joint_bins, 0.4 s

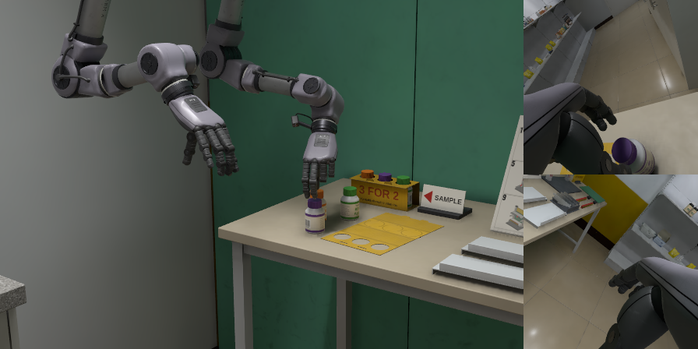R joints -26 7 132 3 -68 5, 330 -290 272, 0 0 -100, 100 0 0, 96, tips 15 -12 123, 26 105 124, 5 106 125, -16 106 122, -40 102 103. L joints -20 -7 105 29 -73 -74, 281 138 110, -1 1 -100, -41 91 1, 55, tips 15 -12 125, 24 -81 126, 5 -82 125, -11 -40 66, -27 -37 59. Torso joints 757. Base. Camera 1413 -1468 676, -61 75 -26, 78 62 -2

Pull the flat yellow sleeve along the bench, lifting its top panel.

128 128 128 128 128 128 255 128 128 128 128 128 128 128 128 128 128 128 128 128 128 128 106 122 155 103 164 197 147 128 128 128 128 128 128 128 128 128 128 128 128 128 128 128 128 128 128 128
